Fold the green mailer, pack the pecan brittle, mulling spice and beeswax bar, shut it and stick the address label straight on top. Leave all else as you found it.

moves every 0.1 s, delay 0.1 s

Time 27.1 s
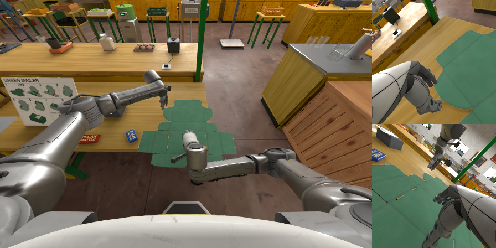C552 R499654331498598518486482597104t509490633i525608636m506613636r489613631e591621294 L463649411497596471489471405045t514480634i525419635m506418635r489418631e418579327 E500552

L501501508
hold
hold
hold
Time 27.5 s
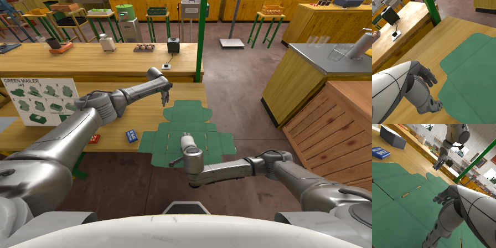C552 R498657331498598518486482597104t509490633i525608636m506613636r489613631e591621293 L463649416497596472489471405046t513480634i525418635m506418635r489418631e420579328 E500552

hold
L500500499
R501499500
hold
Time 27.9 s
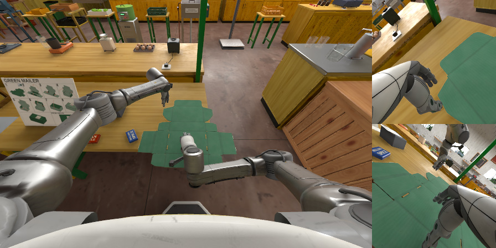C552 R498657331497598518486482597104t509490633i525608636m506613636r489613631e591621293 L463650416497596472490472405046t513480634i525418635m506418635r489418631e420579328 E500552

hold
R500500500 L500501499
R500504499 L500508499499500500500
R500508499 L500517498498500500500
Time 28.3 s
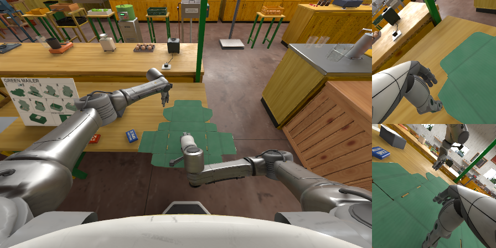C552 R498658331498598518486482597104t509490633i525608636m506613636r489613631e591621293 L463651416497596471490471405046t513480634i525418635m506418635r489418631e421580328 E500552

R500510498501500501500 L500521497498500500500
R500509498 L500520496498500501500
R500506498 L500512490498500501500
L500503485497500500500
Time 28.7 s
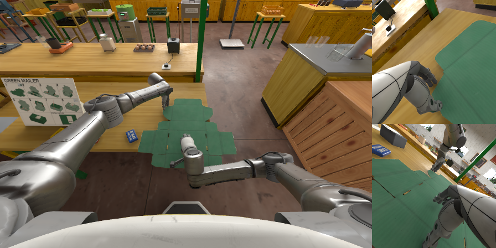C552 R498661331497598519486481597104t509490633i525608636m506613636r489613631e591622291 L463659414496595468490468406046t513480634i525418635m506418635r489418631e425583327 E500552

L498496486497500500500
R499501499499500500500 L499494490497500500500
R500501501493500499500
R500500504486500498500e496492514 L501497498
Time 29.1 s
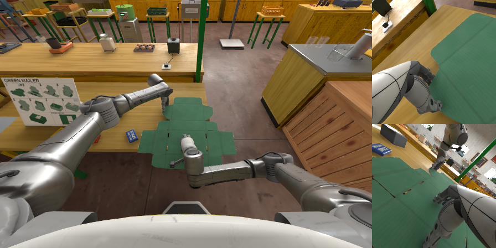C552 R498662331497599514486485598104t509489633i525608636m506613636r489613631e591622292 L463658411496594465490465407046t514480634i525417635m506418635r489418631e422583327 E500552

R500500505482500497500
R500500504482500497500 L500496498499501500500i500502500
R500502501488500498500 L500486497495501501500
L501476497491500501500
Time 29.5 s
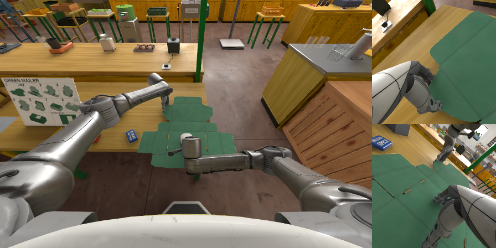C552 R498660332501600494486506599104t509489633i525608636m506612634r489613631e589619298 L463656411496592462489462408047t513480634i525416636m506418635r489418631e423581328 E500552

Rm501501501 L502468495490500501500i500503500
L501465492492500501500i500504500
Rm501501501 L500462488494500501500
Ri500506498 L499460484i501503500e480481501
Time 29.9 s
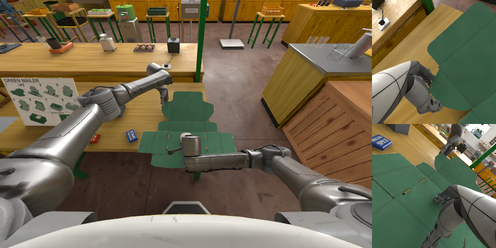C552 R497660332501600494486506599104t509490633i525608636m506612634r489613631e588619298 L463642407495587452490451413046t513480634i525418636m506418635r489418631e423574330 E500552

Ri500507498 L499460478e470482497
Ri500507498m501502502 L499460473501500500500
Ri500503499 L499461466505500499500i500503499
Ri500499500m502502502 L499464460508500499500
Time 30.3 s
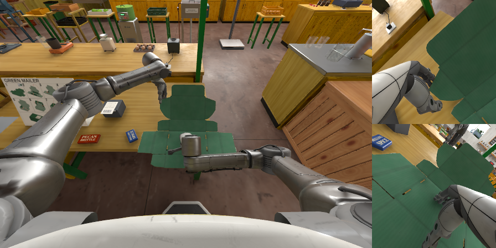C552 R498660332501600495486505599104t509490633i525614634m506612635r489613631e588619298 L462628399494588453491453412046t513480634i526418636m506418635r489418631e412569329 E500552

L499469455509500498500
L499473452508500498500
L499479450506500499500i499503500
Rm502503501 L499484449504500499500e471495482
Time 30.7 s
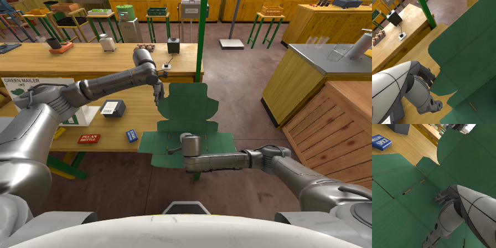C552 R498660333501600495486505599104t509490633i525612635m506612635r489613631e588619298 L462615378496594467490466406046t513480634i525418635m506418635r489418631e389567319 E500552

R501507499496499500500 L499490448502501499500
L499495447
L499500448499500500500
L499503451i500502499
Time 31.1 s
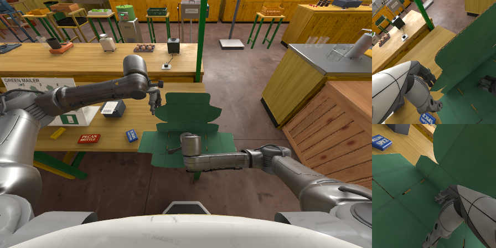C552 R498660333501600495486505599104t509490633i525612635m506612635r489613631e588619299 L461612357496595470489470405046t513480634i525419636m506418635r489418631e379566311 E500552

L499507455499500500500i500501499
L500510460
Rm502504501 L500511465
L500510474
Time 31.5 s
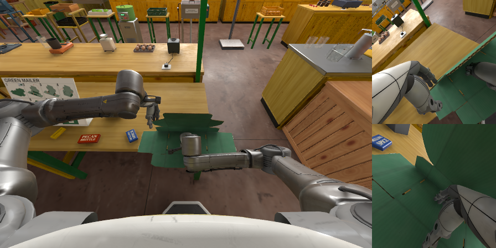C552 R498660333501600495486505599104t509490633i525612635m506612635r489613631e588619299 L461616341497595470489470405046t513480634i525418635m506418635r489418631e374569306 E500552

L500500503500500500500i500503500
L501489533502500500500
L502486550e511487515
R501507499m502504500 L502491552501500500500e514490516
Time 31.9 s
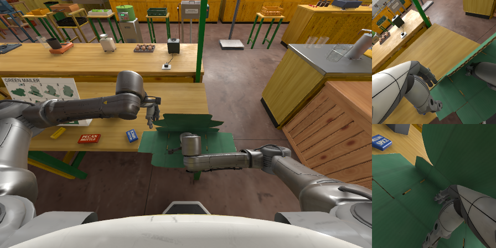C552 R498660333501600495486505599104t509490633i525612635m506612636r489613631e588619299 L461614347497596471489471405045t513480634i525420635m506418635r489418631e375569307 E500552

L501496553e517496516
Rm502505500 L502501553i499500501e520499517
L502507553i499499501
L502514551
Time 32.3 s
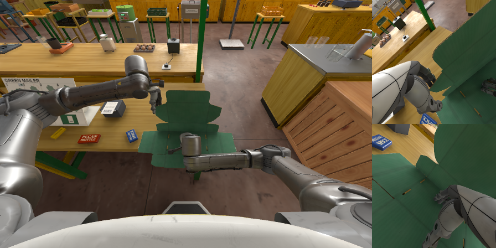C552 R498660333501600494486506599104t509490633i525612635m506612635r489613631e588619298 L462614371496596471489471405045t513480634i524420636m506418635r489418631e384566315 E500552

L501520549i500499500
Rm503505501 L501525547502500500500
L500530544i501499500
L497533540
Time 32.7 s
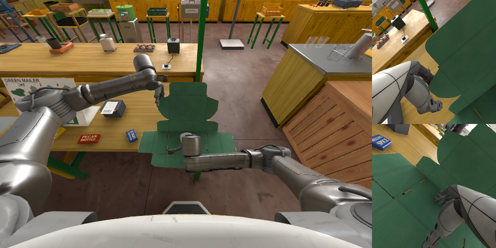C552 R498660333501600494486506599104t509490633i525612635m507612635r489613631e588619298 L462624391497596471489471405046t513480634i524419636m506418635r489418631e394571321 E500552

Rm502506501 L489534535503500500500
L480532530504500499500
L467523520504500499500e493506494
Rm502506500 L461513511
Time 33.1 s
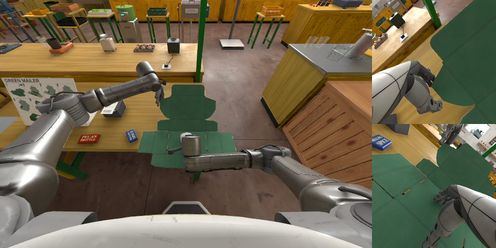C552 R498660333501600495486505599104t509490633i525612635m507612636r489613631e588619298 L457635402497596473489473404046t513480634i525418636m506418635r489418631e399575322 E500552

L471505505
Rm502507500
L500500500501500500500
hold
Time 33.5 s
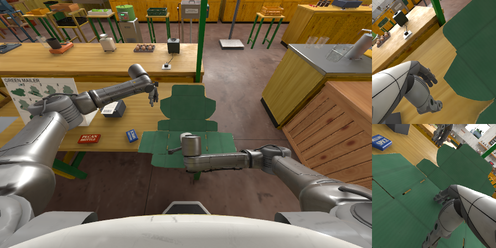C552 R498660333501600495486505599104t509490633i525612635m506612636r489613631e588619298 L447637404498597475489475404046t513480634i525418636m506418635r489418631e394575320 E500552

L500501497
L499508486500501501500
Rm502507499 L499516474500502501500
L498520468500503500500
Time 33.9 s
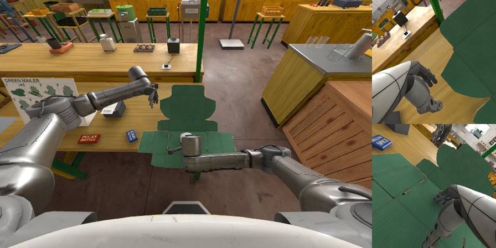C552 R498660333501600495486506599104t509490633i525612635m507612635r489613631e588619298 L447641399496597476488475404046t513480634i525418636m506418635r489418631e391577317 E500552

L498520467500503499500
L498520467500503500500
L499521467500503500500
L499521467
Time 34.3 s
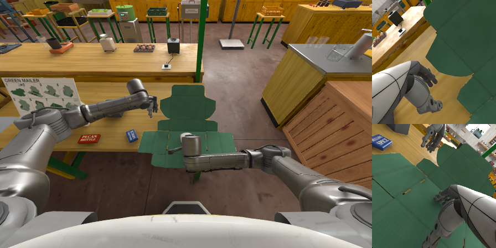C552 R498660333501600494486506599104t509490633i525612635m506613635r489613631e589619298 L446649386495597477484476404046t513480634i525418636m506418635r489418631e383583309 E500552

L500520468500502500500
L506515474500502500500
Rm502506501 L513510482500502500500e500507496
L520504489501501500500e507506503
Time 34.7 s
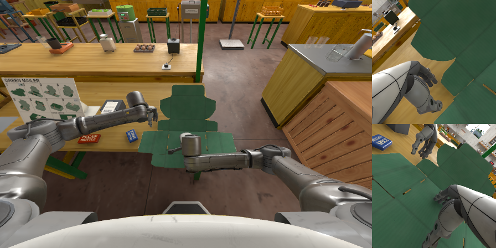C552 R498660333501600494486506599104t509490633i525612635m506613635r489613631e589619299 L448655376495597477481477404046t513480634i525418636m506418635r489418631e380587304 E500552

L523500491e508506504
L516492486501502499500e501502500
L506486480501504499500e490495494
L501483475501505500500
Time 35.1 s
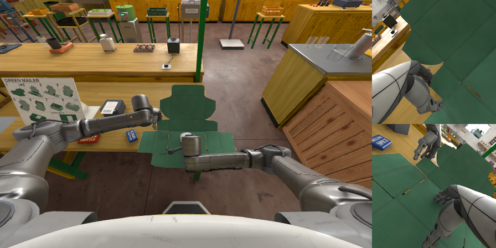C552 R498660333501600494486506599104t509490633i525612635m506612635r489613631e588619298 L454653369495598480478479405047t513480634i525417636m506418635r489418631e379588303 E500552

L502484472500506500500
Rm503507500 L506486472499508500500i500502499
Rm503507500 L511488474499512500500
L515490480499515500500
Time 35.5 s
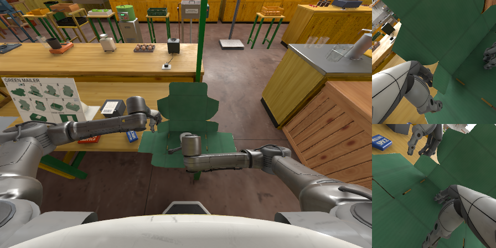C552 R498660333501600494486506599104t509490633i525612635m506613635r489613631e589619299 L457647359493598481468480407046t513480634i524418635m506418635r489418631e375585300 E500552

L518490487500516500500i501501500
L520491496500517500500
L522493502499518500500
L522495509499518500500
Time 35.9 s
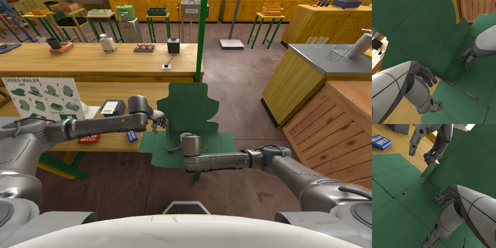C552 R498660333501600494486506599104t509490633i525612635m506613635r489613631e589619299 L463644356489598483449480416046t513480634i525419635m506418635r489418631e376583302 E500552

L521498513500518500500
L522501516500517500500
L519502515500516499500
L502496506503508497500i500499501
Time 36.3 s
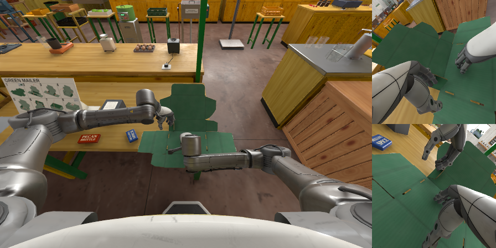C552 R498660333501600494486506599104t509490633i525612635m507613635r489613631e588619299 L472644362484598486428479434045t513480634i525419635m506419635r489418631e384580311 E500552

L483488495506500494500e475494481
Rm502508500 L475480486508498492500
L480477483507499492500
L489484488504500494500
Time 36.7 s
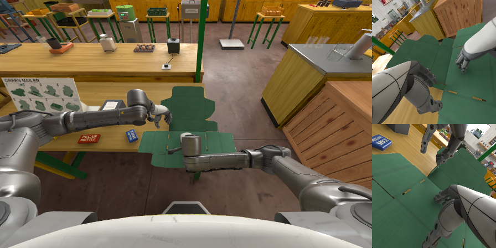C552 R498660333501600494486506599104t509490633i525612635m506614635r489613631e589619299 L466637359494600496426493433046t513480634i525419636m506418635r489418631e373577302 E500552

hold
hold
Rm502504500
hold
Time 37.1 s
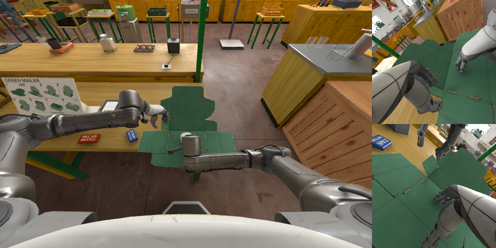C552 R498660333501600494486506599104t509490633i525612635m507614635r489613631e588619298 L465635358496600497426495433046t513480634i525419636m506418635r489418631e371576300 E500552

Rm501504500
R501502499t501506501i500494501m500496501r500497500 L503502493502497499500
R501493500t501509501i500490501m500492501r500493500 L506508480506492496500
R504488504498496500500t502511500i500488500m499488500r500490500 L509512470509489493500
R510486508501489501500t502510500i500490500m499489500r500490500 L510512465510488491500
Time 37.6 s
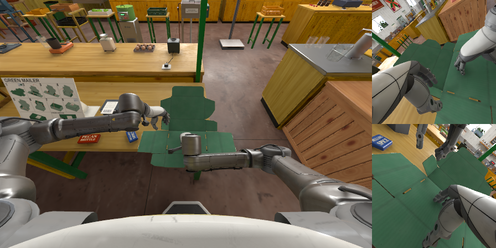C552 R498658332501600492485508599093t510497634i525604636m507609636r489608631e589617299 L466637352500600501431501427046t513480634i525419636m506418635r489418631e369585292 E500552

R515489510502484501500t502510500i500490500m500490500r500490500e529477508 L512512464511488491500
R516493511503483501500t502510500i500490500m500490500r500490500e530476507 L513514462511488492500
R515496511502483501500t502510500i500490500m500490500r500489500e528477504 L514513462511489492500
R514498512502483501500t502510500i500490500m500490500r500489500e526478502 L514512460512490493500
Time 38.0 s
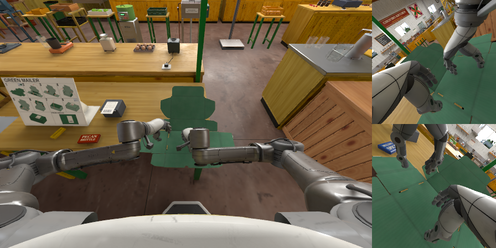C552 R503655337502600496467505594069t512509634i525592635m507597636r489596631e598611301 L471642341510598515444518419046t513480634i525419636m506418635r489418631e370601278 E500552

R513500512501483501500t501503500i500495500m500490500r500494500e524478502 L515511457513491493500
R513503513501483501500t500502500i500496500m500495500r500495500e522478503 L516511453513491493500
R513504514501483501500t500503500m500495500r500496500 L517511453514491493500
R512505513501483501500 L518512455514491494500e528531426
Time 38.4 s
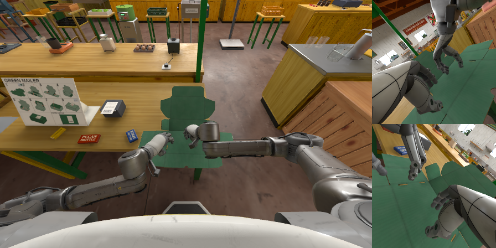C552 R508655343502600498442502582051t513517634i525582635m506585636r489585631e610600303 L477646322517592536460540418046t513480634i525419636m506418635r489418631e381625245 E500552

R511504512500483501500t500506499i500496499m500497499 L518517461513493494500
R511505512500483501500t500500501i501500500m500499500 L518524470513497494500
R510505513501483501500t500500501i500501500 L518531479513499495500e519508460
R510505512501483501500t500499500 L518536485512500495500e516507477
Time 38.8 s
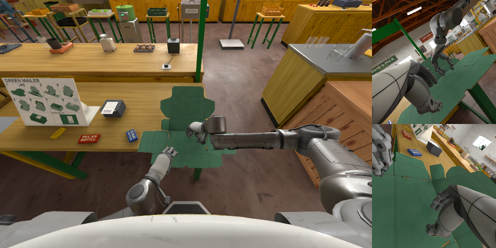C552 R513658349501600499424501565044t514520634i525580635m506582635r489582631e614591306 L484653310521581554471558424046t513480634i525419636m506418635r489418631e390632222 E500552

R508503510500486501500 L515530490509501496500e512505490
L508517494
hold
R500500498
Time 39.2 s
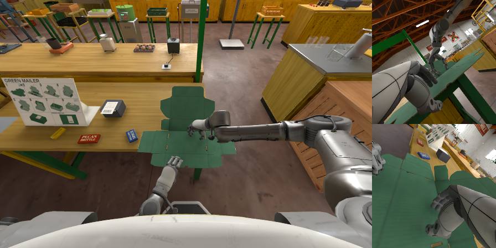C552 R515659352500600500415500552045t514520634i525581635m506582635r489582631e616585308 L490663306524574563473567431046t513480634i525419636m506418635r489418631e393633218 E500552

hold
hold
hold
R499499498
hold
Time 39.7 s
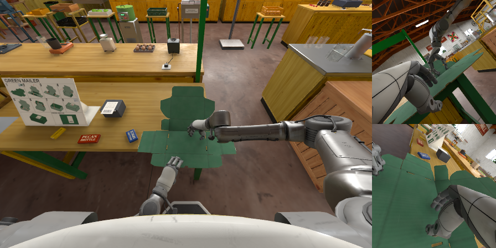C552 R515659352500600499415500552045t514520634i525581635m506582635r489582631e616585308 L489663306524574562473567431046t513480634i525419636m506418635r489418631e393633219 E500552

hold
hold
R500505499 L500499507
R501509500 L500498514
R501511500 L500498517
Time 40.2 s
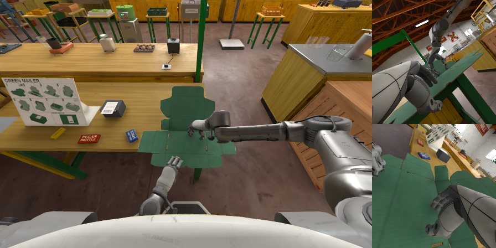C552 R515660352500600499415500552045t514520634i525581635m506582635r489582631e615586308 L490663309524574562473567431046t513480634i525419636m506418635r489418631e394634221 E500552

R500509500 L500496516499500500500
R501510499 L500489514494500502500
Ri500502501m500502501 L501480512489500505500
Rt500501501i501502501 L502477511485500506500
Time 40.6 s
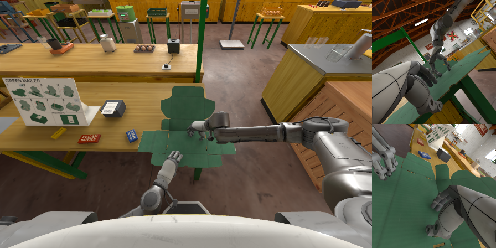C552 R515661353500600500415500552045t513519634i524580635m506580635r489582631e615587308 L489661315523577560472564429049t513483634i525419636m506418635r489418631e395635224 E500552

Rm500502501 L503479512484500506500t501493499
Rm500503501 L503481514484500507500t502491499
L503482516484500507500t502489499e510504552
Ri501502500 L503483519484500507500t502488499e513502556
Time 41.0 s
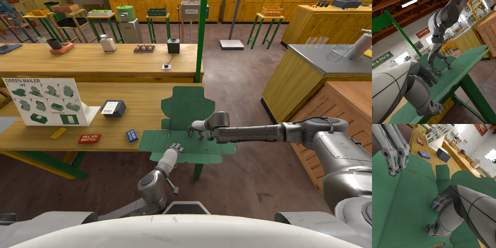C552 R515661353500600500415500553044t514520634i524581635m506581635r489582631e615587308 L490653319516591539467542415052t513486634i525419636m506418635r489418631e399637241 E500552

L503485522485500507500t502488499e516500557
Ri502503501 L503487526487501506500t502488499
Rm501503501 L503489530489500505500t502488500
Rm501504501 L502493531493500503500t502488500
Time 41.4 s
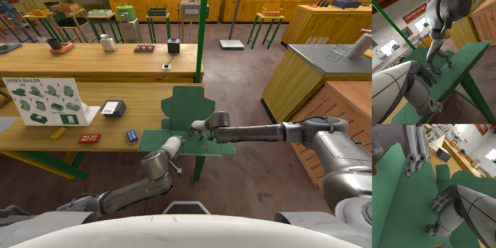C552 R515661353500600500415500553045t514520634i525581635m506581635r489582631e615587308 L491648328508598520464522409048t513482634i525419636m506418635r489418631e404636262 E500552

L502497532
L501504531
L501507526
L500502500499500500500
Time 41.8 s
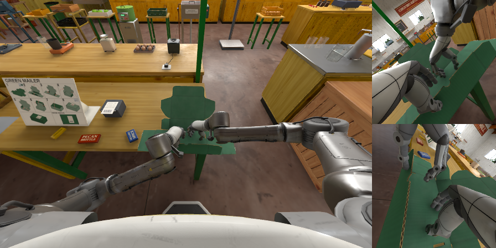C552 R515661353500600500415500553045t514520634i525581636m507582635r489582631e615587308 L491648339506599515463516408045t514480635i525419636m506418635r489418631e406634271 E500552

Rm500503501 L500496474498500501500e499503490
L499500458e497507478
Ri501504500m499503501 L496509457499499501500t501496499e494508470
L484516468496499501500t500499499e484502471
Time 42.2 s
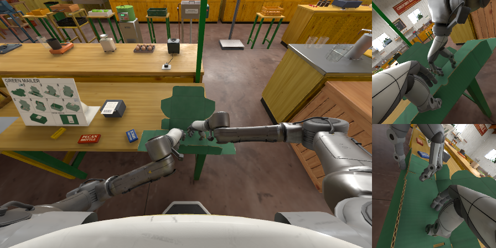C552 R515661353500600500415500553045t514520634i525581636m507582635r489582631e615587308 L491648329505599514463515408038t515473634i525419636m506418635r489418631e405636263 E500552

Rm499502501 L469518481493500502500t499504500e472493478
R501510499t500499500 L456514492493500503500t499507500e461484484
L449507499494500503500t499507501
Ri501502501 L447503502494500502500
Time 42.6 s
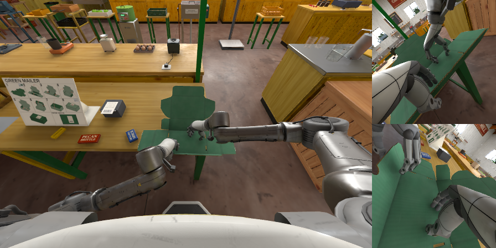C552 R515661353500600500415500552046t514520634i525582635m506582635r489582631e615586308 L480654322503600507463507407041t514476633i525419636m506418635r489418631e395634256 E500552

L451501503495500502500
Ri500502501 L469500502
hold
hold
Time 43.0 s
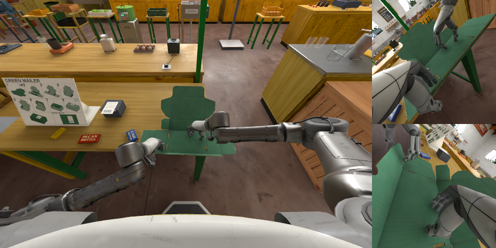C552 R515661353499600500415500552046t513519634i525581636m506582635r489582631e615587308 L461655322500600500463500407046t514480634i525419636m506418635r489418631e380624251 E500552

Rm501503501
R502510499500500499500
L500500500
L500500501
Ri500503500
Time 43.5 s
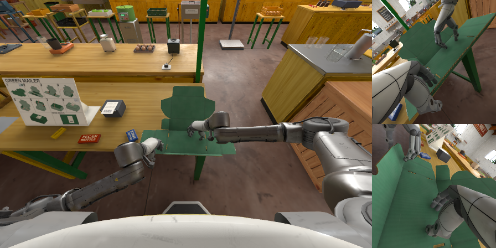C552 R515661353499600500415499552046t513519634i525581636m506582635r489582631e615587308 L461655322500600500463500407046t514480634i525419636m506418635r489418631e380624252 E500552

Rt500501500 L500500501
hold
Rm500502501
L500500500
L500498506499501500500
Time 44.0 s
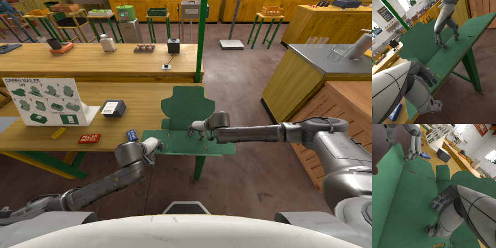C552 R515661353500600500415500552046t513519634i525582635m506582635r489582631e615587308 L461655323500600500463500407046t514480634i525419636m506418635r489418631e380624252 E500552

L500495517497502501500
Rt500502501i499502501 L500492527496504502500
L502491529497506502500
Ri499503500 L505492528498509501500e497484536
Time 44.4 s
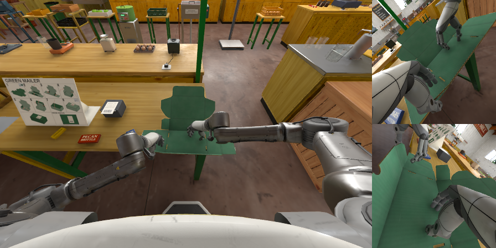C552 R515661353500600500415500552046t513519634i525581636m506582635r489582631e615587308 L461653332497600496458496409046t513481634i525419636m506418635r489418631e380621263 E500552

L510492526499512500500
L514493523500515500500
L519494519500516499500
L524495514500517499500t500498499
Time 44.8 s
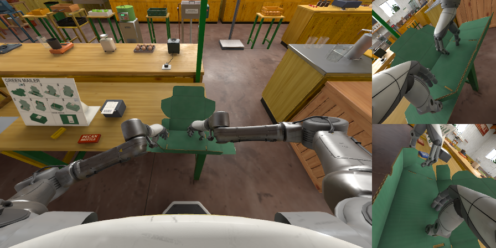C552 R515661353501600500415500552046t513520635i524583635m506582635r489582631e615586308 L466650341496600496441494419048t513482634i525419636m506418635r489418631e380615277 E500552

Rt500502500i500501501 L528495508500517500500t501497499
L529495501500516500500
Ri501501501 L529496495500515499500t501496500
Rm501502501 L528497490500512499500
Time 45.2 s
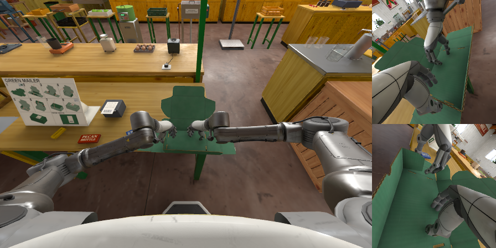C552 R515661353500600500415500552046t513520635i524582636m506582635r489582631e615587308 L476649342496600496426494433047t513482634i525419636m506418635r489418631e384612285 E500552

Rt500502499i501500500 L526499486500509500500t501496500
L512497492501504499500
L487493505502500496500
R502510498 L471482514503498495500t501497500
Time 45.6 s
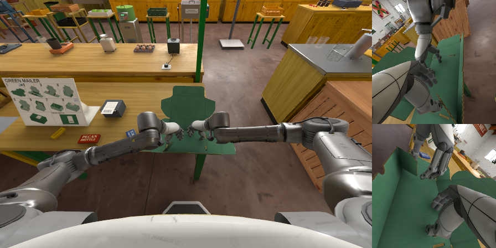C552 R515661353499600500415499552046t514520634i525583635m507582635r489582631e615587308 L483648339496600498419496441045t514480634i525419636m506418635r489418631e387613288 E500552

Rm500501501 L472467515502501497500
L484467510t500501500
Ri501499500 L494481505
hold
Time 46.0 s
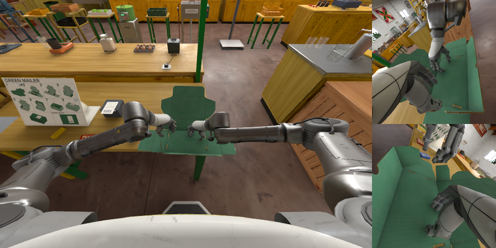C552 R515661353499600501415499552046t514519634i525583635m507582635r489582631e615587307 L474637344500600500419500441045t514479634i525419636m506418635r489418631e378604288 E500552

Rt500502501 Lt500501500
Rt500502501 L500500500500501500500
hold
Rm499501501
